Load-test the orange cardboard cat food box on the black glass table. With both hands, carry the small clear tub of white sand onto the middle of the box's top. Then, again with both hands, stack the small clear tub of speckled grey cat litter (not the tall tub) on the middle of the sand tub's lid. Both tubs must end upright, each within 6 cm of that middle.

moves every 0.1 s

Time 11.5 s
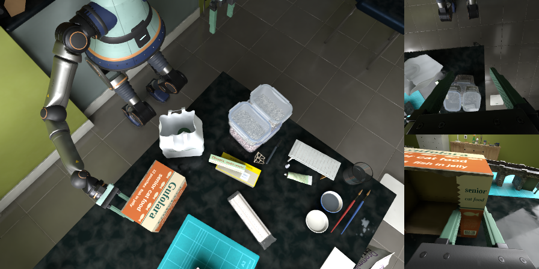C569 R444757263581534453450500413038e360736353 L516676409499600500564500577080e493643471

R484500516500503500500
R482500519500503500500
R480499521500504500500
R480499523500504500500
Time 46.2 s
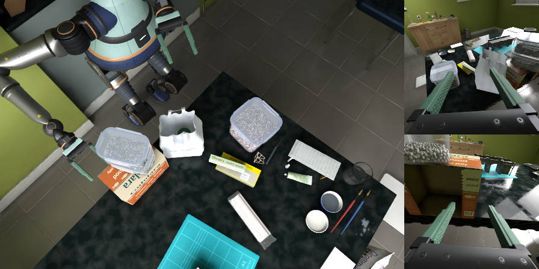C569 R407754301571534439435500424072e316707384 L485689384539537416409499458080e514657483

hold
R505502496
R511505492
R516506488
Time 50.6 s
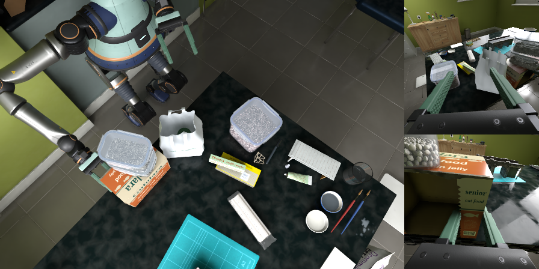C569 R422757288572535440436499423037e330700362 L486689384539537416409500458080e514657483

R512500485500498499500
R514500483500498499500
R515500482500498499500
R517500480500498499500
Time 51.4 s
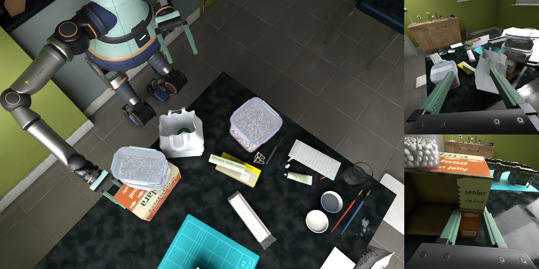C569 R436757273577535447444499417037e345704350 L485689384539537416409499458080e514657483

R518501480501498499500
R516501483501498499500
R515501485501498499500
R513501487501499499500
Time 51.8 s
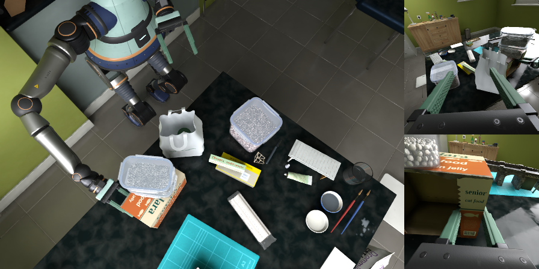C569 R443757265580534451448499415037e355703345 L485689384539537416409500458080e514657483

R512502489501499499500
R509502491501499499500
R507502493
R505502495
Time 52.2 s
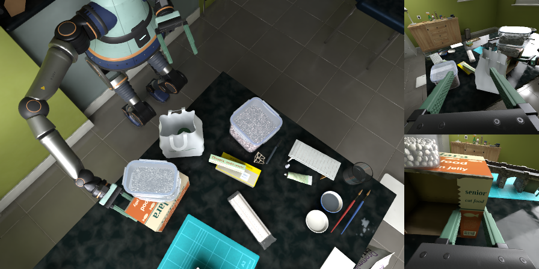C569 R447757262581534452449499414037e362703343 L485689384539537416409500458080e514657483

hold
hold
hold
R501502500501500499527
hold
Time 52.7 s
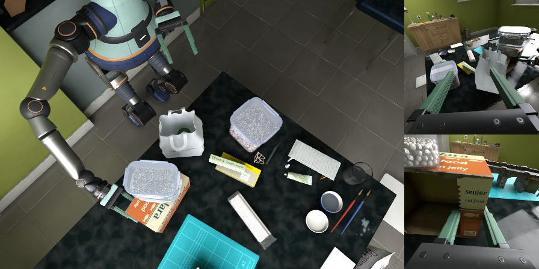C569 R447757262581534452450499414045e363703342 L486689384539537416409499458080e514657483

hold
R499499500
hold
hold
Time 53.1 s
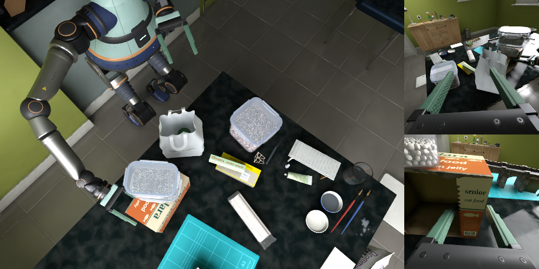C569 R447757261581534452449500414064e363704342 L486689384539537416409499458080e514657483

R496500502
R490500506
R482499510 L500500500
R477498513
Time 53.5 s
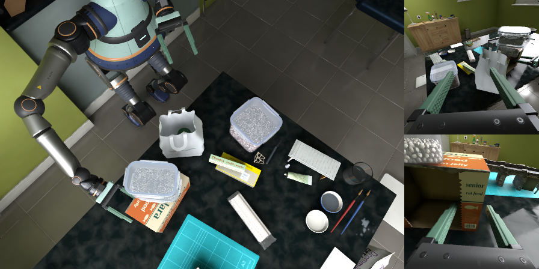C569 R442757265581534452449500414064e358703344 L486689384539537416409499458080e514657483

R470496517499500500516
R465494520499500498500
R464489521497500496500
R465485520496500493500
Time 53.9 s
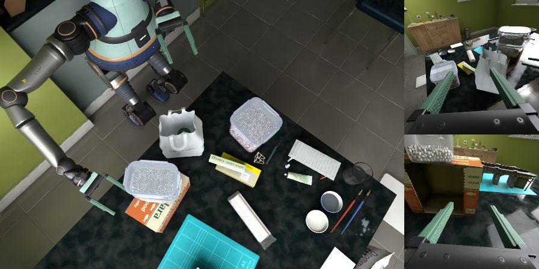C569 R429754272582531451449500414080e342703352 L486689384539537416409499458080e514657483

R469485518496499493500
R473486515496499493500
R479489512497500495500
R484492509498500496500
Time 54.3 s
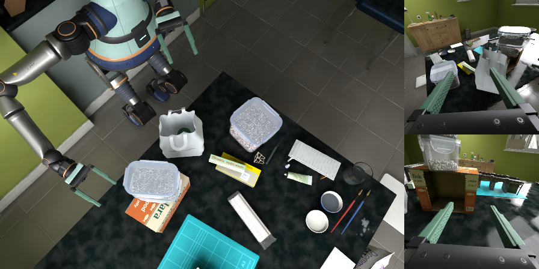C569 R416748279584519450449500414080e331703361 L486689384539537416409499458080e514657483

R491495506
hold
R499500500
R500500500
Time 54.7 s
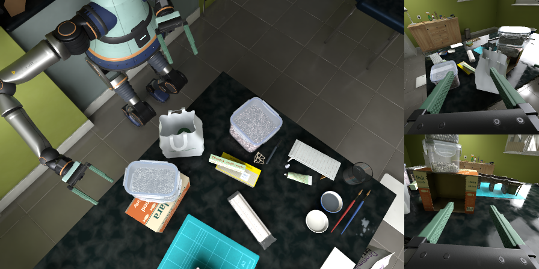C569 R415747280585518450449500414080e329703363 L486689384539537416409499458080e514657483

R500500500
hold
hold
hold
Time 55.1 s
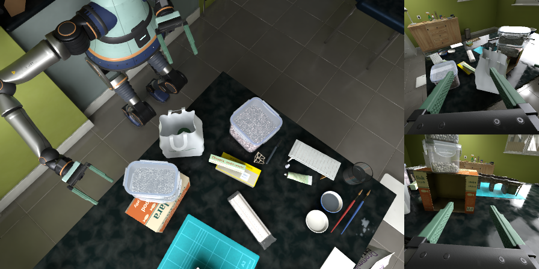C569 R415747280585518450449500414080e329703363 L486689384539537416409500458080e514657483

hold
hold
hold
hold
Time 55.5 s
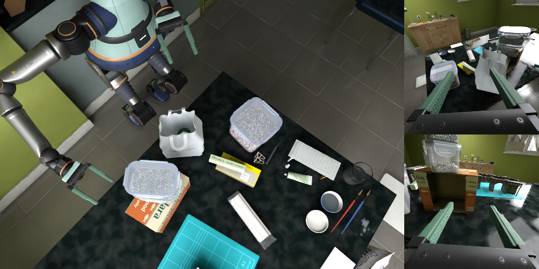C569 R415747280585518450449500414080e329703363 L486689384539537416409500458080e514657483

done
